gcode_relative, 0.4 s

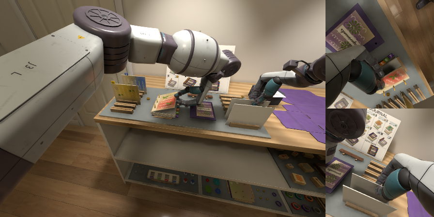R 756 -290 126, 6 17 -98, 100 0 6, 0, tips 21 49 153, 29 67 155, 6 68 153. L 791 34 83, 4 96 -29, 0 29 96, 8, tips 21 -44 153, 30 -73 154, 5 -73 155. Base. Camera 265 16 414, 78 15 -61, 18 -98 0

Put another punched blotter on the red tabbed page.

T1 G91 G1 X0.1 Y-0.1 Z52.0
T2 G91 G1 X0.5 Y-22.9 Z1.5 A-5.3 B0.0 C0.2 S8.0
